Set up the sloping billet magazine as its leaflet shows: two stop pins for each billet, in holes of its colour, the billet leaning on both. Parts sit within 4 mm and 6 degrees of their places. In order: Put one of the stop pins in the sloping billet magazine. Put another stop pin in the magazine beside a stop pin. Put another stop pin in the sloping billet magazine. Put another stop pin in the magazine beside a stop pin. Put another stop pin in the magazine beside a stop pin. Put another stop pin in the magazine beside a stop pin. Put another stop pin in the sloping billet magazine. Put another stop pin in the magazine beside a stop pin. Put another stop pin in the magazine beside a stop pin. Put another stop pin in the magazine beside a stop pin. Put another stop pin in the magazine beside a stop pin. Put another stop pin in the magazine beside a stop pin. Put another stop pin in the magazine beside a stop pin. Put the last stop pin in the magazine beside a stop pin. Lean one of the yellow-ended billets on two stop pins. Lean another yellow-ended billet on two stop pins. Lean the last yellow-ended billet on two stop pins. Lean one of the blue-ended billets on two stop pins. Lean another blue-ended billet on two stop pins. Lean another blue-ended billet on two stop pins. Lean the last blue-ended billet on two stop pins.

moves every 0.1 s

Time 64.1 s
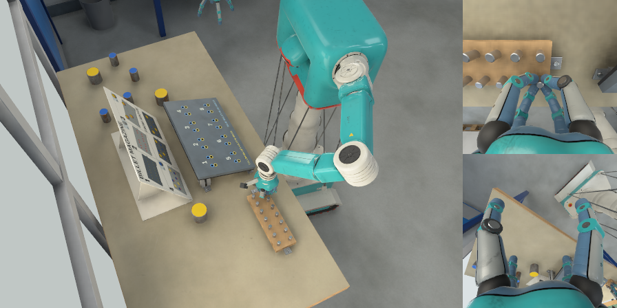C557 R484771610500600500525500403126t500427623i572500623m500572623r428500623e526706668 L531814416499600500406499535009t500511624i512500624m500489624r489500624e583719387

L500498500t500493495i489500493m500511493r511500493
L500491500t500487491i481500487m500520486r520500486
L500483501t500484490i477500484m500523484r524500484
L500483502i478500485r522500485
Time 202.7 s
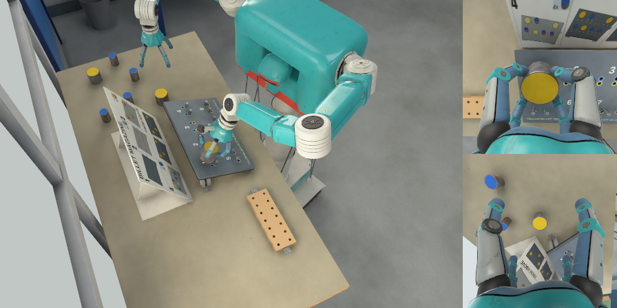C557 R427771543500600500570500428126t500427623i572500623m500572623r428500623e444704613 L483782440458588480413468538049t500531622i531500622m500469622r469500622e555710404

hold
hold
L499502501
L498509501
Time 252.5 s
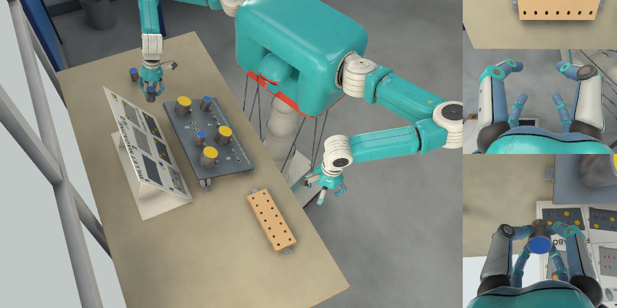C557 R426782506482597484467479408029t500479622i521500622m500521622r478500622e428721586 L572771396500600500406500535070t500542623i542500623m500458623r458500623e642698404

R542481471496501505500
R542483470497501505500e493502459
R542484469497500504500e496501451
R542486469498500504500e499503447
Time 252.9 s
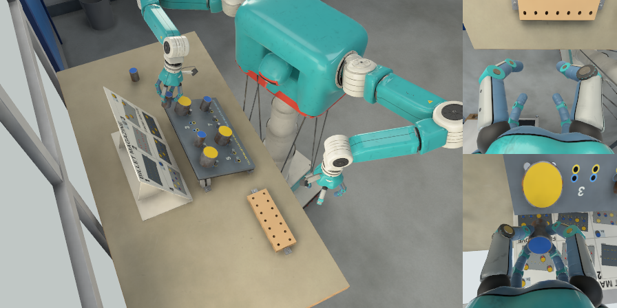C557 R444775492475595479468472410029t500479622i521500622m500521622r479500622e425722568 L572771396500600500406500535070t500542623i542500623m500458623r458500623e642698404

R543489469499500503500e503504443
R544490468499500503500e507502441
R543494469e514502440
R544496469500500502500
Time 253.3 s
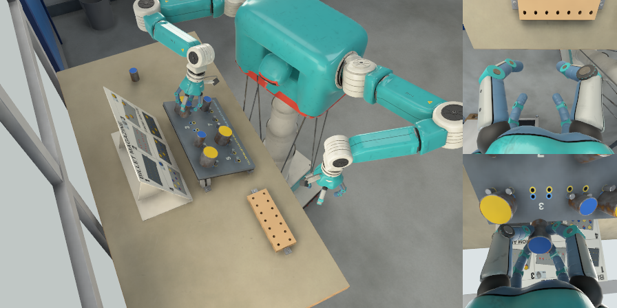C557 R463772478471593478469470410029t500479622i521500622m500521622r479500622e429724542 L572771395500600500406500535070t500542623i542500623m500458623r458500623e642699404

R544498469500500502500
R544503470501500501500e527496447
R544505470502500500500e530490451
R544509471502500500500e533497455
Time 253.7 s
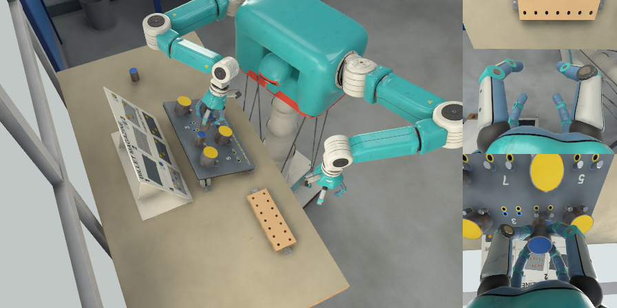C557 R482774464469593480469471409029t500479622i521500622m500521622r479500622e441722518 L572771395500600500406500535070t500542623i542500623m500458623r458500623e642698404

R543513472502500500500e537506458
R541518474502500500500
R536521477502500500500
R526521484502500499500
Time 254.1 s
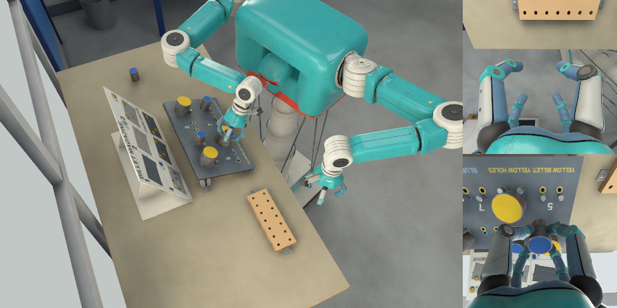C557 R500783453469594484469474408029t500479622i521500622m500521622r479500622e457727503 L572771395500600500406500535070t500542623i542500623m500458623r458500623e642698404

R516519490
R508512495
R503506497
R501502499
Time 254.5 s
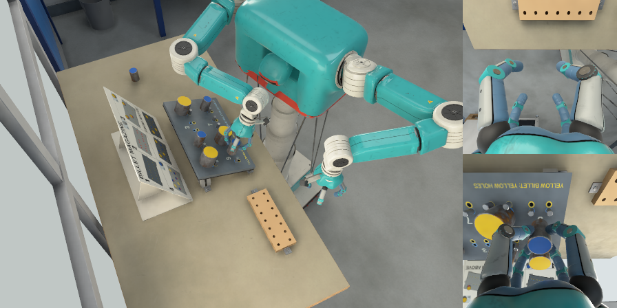C557 R504790449470594485469475408029t500479622i521500622m500521622r479500622e462731500 L572771395500600500406500535070t500542623i542500623m500458623r458500623e642698404

R501500500
hold
R501498501
hold
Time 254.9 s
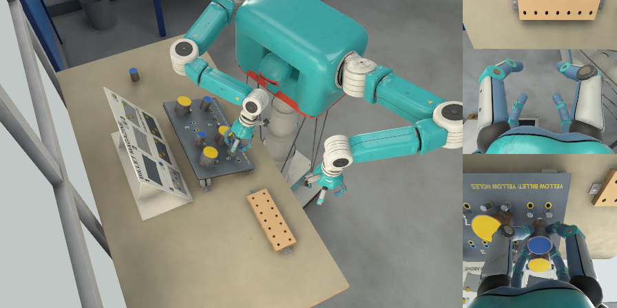C557 R504790449470594485469475408029t500479622i521500622m500521622r479500622e462731500 L572771395500600500406500535070t500542623i542500623m500458623r458500623e642698404

hold
R499503500
R498509500
R498511500
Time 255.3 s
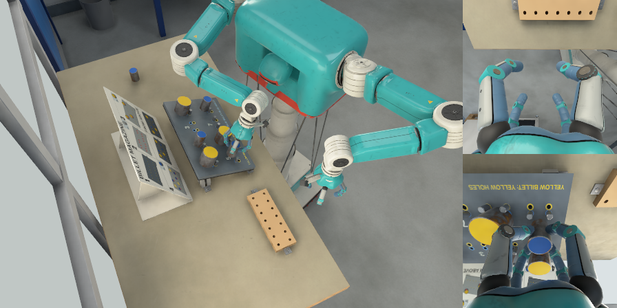C557 R503793449470594485469475408029t500479622i521500622m500521622r479500622e462733500 L572771395500600500406500535070t500542623i542500623m500458623r458500623e642698404

R498509500
R499508500
R501506501
R504503502
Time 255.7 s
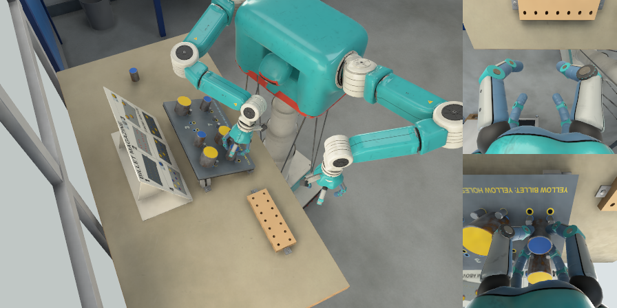C557 R503798449470594485469475408029t500479622i521500622m500521622r479500622e462735500 L572771395500600500406500535070t500542623i542500623m500458623r458500623e642698404

R505502502t500523487i468500480m499468480r532500480
Rt500508496i488500495m500488495r512500495
R502499502501500500500t500499500i501500500m500501500r499500500
Rt500498500i502500500m500502500r498500500
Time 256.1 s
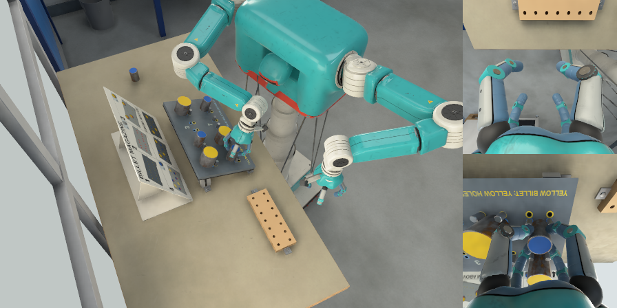C557 R504798449469594485469475408032t500478622i522500623m500523622r477500622e463736500 L572771395500600500406500535070t500542623i542500623m500458623r458500623e642698404

Rt500497500i503500500m500502500r498500500
Rt500496500i503500500m500503500r497500500
R501499501t500493500i507500500m500507500r493500500
Ri507500500m500508500
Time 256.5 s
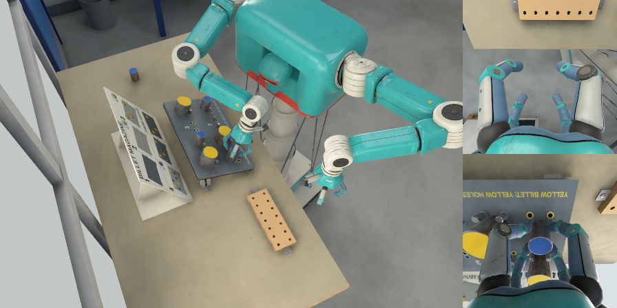C557 R504798449470594485469476408041t500473622i526500623m500527623r473500622e463736500 L572771396500600500406500535070t500542623i542500623m500458623r458500623e642698404

Rt500496500m500506500
Rm500502500
hold
hold
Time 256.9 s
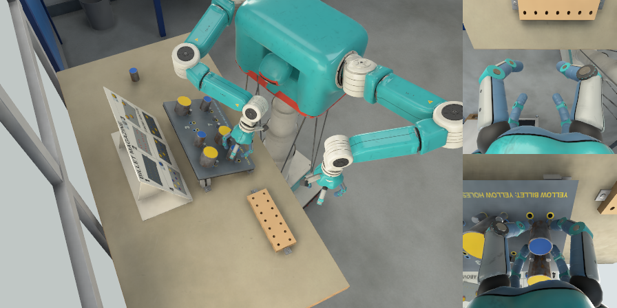C557 R504798449470594485469476408050t500469622i531500623m500533623r468500623e463736500 L572771396500600500406500535070t500542623i542500623m500458623r458500623e642698404

R503489502
R506481503
R506481504
R502485506t500497500i502500500m500501500r498500500
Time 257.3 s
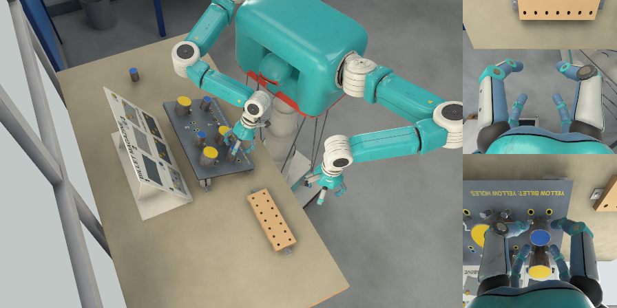C557 R506793451470594485469476408050t500469622i531500623m500532623r468500623e463733499 L572771395500600500406500535070t500542623i542500623m500458623r458500623e642698404

R495483513e488488506
R487479522
R477479532500500499500i501500500
R469482538500500498500
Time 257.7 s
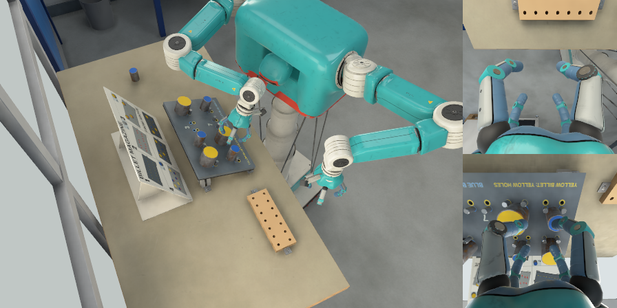C557 R500785459470594485469476408054t500466622i533500623m500533623r467500623e454728505 L572771395500600500406500535070t500542623i542500623m500458623r458500623e642698404

R464486541500500498500
R463489542500500498500
R463491541501500497500
R463493540501500497500
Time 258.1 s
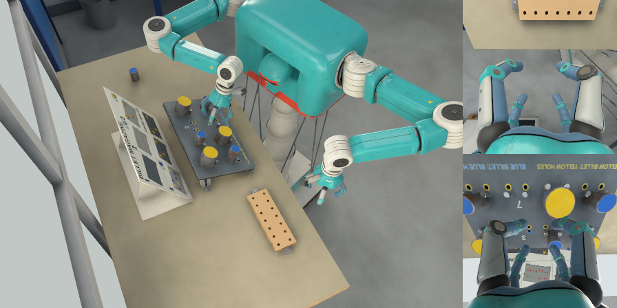C557 R483780477474595485468477408054t500466622i533500623m500533623r467500623e437726525 L572771395500600500406500535070t500542623i542500623m500458623r458500623e642698404

R462494540501500498500e472491559
R462495541501500498500e478489562
R462497540501500497500e483489568
R462498539502500496500e489492570
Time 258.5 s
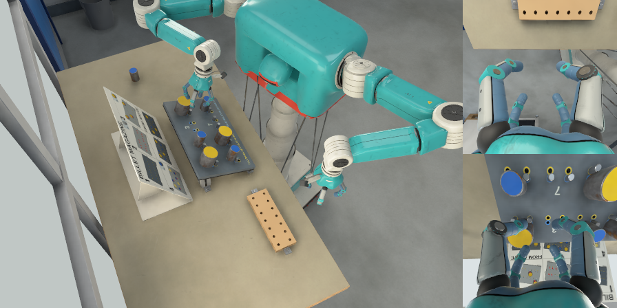C557 R466779495478597486467479408054t500466622i533500623m500533623r466500623e426722553 L572771396500600500406500535070t500542623i542500623m500458623r458500623e642699405

R461498539502500497500e496489572 L500498500500500500500
R460501540502500497500e504487570
R460502539502500496500
R460502539502500496500 L501499501
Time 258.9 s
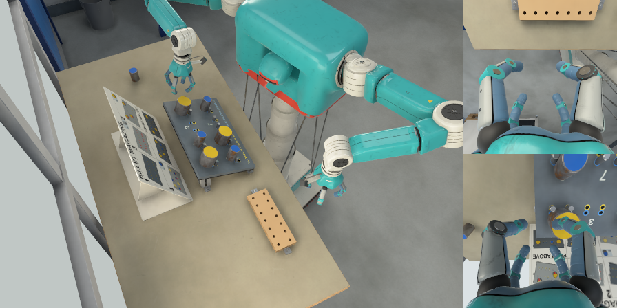C557 R449779512484598488467484407054t500466622i533500623m500533623r466500623e427716583 L572771395500600500406500535070t500542623i542500623m500458623r458500623e642698404

R460503539502500497500
R461505538502500497500
R461507538502500496500
R460508538503500496500
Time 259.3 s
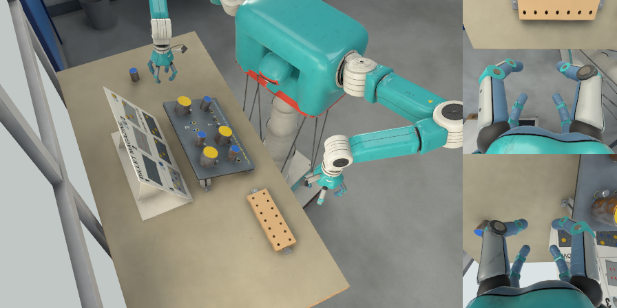C557 R431782529490599491466488407054t500466622i533500623m500533623r466500623e436710603 L572771396500600500406500535070t500542623i542500623m500458623r458500623e642698404

R460509538503500497500
R461511537502500497500
R461513536502500497500
R461516536503500497500
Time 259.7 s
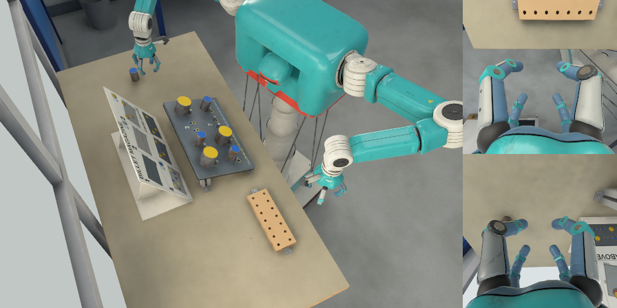C557 R413787545495600495465493407054t500466622i533500623m500533623r466500623e441708610 L572771396500600500406500535070t500542623i542500623m500458623r458500623e642698404

R463519535503500497500
R465522533502500497500
R471524527502499498500
R477524521502500499500
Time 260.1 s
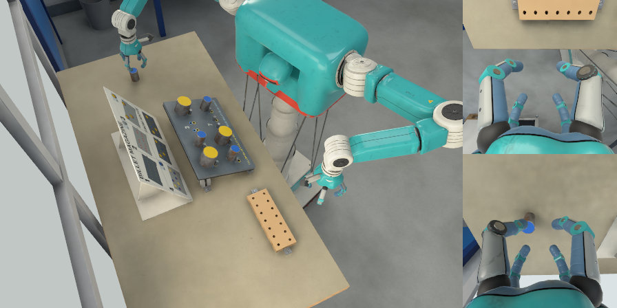C557 R398797559499600499465499406054t500466622i533500623m500533623r466500623e440712610 L572771396500600500406500535070t500542623i542500623m500458623r458500623e642698404

R486518513501500499500
R494511506
R498506503
R499503502
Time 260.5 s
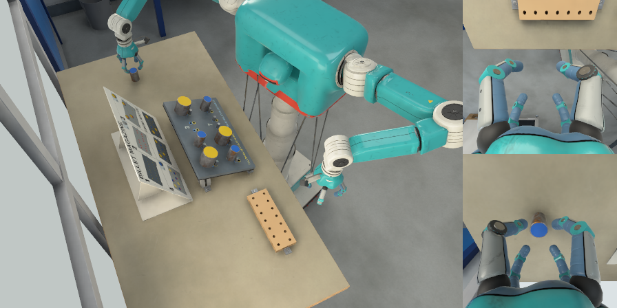C557 R393803563500600500465500406054t500466622i533500623m500533623r466500623e438715609 L572771396500600500406500535070t500542623i542500623m500458623r458500623e642698404

hold
hold
hold
R500505500
